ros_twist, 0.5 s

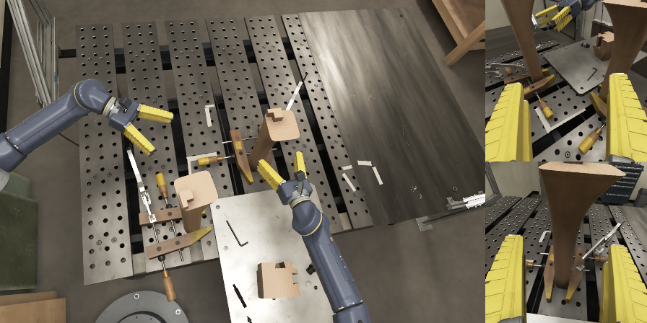R 807 -232 283, 75 61 -25, 62 -78 -5, 104. L 714 131 302, 3 -95 -30, -100 -5 7, 105. Camera 343 -154 1198, 41 3 -91, 37 -92 14

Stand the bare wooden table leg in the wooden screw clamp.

right_twist: {linear: {x: -0.023, y: -0.019, z: 0.003}, angular: {x: 0.00, y: 0.00, z: 0.00}}
right_gripper: {position: 0.104}
left_twist: {linear: {x: 0.000, y: 0.000, z: 0.000}, angular: {x: 0.00, y: 0.00, z: 0.00}}
left_gripper: {position: 0.105}
